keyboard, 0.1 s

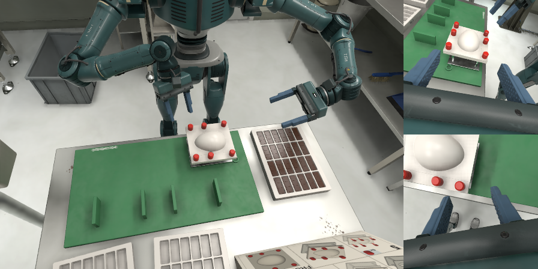R -31 608 488, 24 89 -38, -83 -1 -55, 60. L 278 553 465, -91 38 -19, -21 -2 98, 90. Base. Camera 759, 5 83 55, 100 -6 0

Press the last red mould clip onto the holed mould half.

R> a6 r3 w2
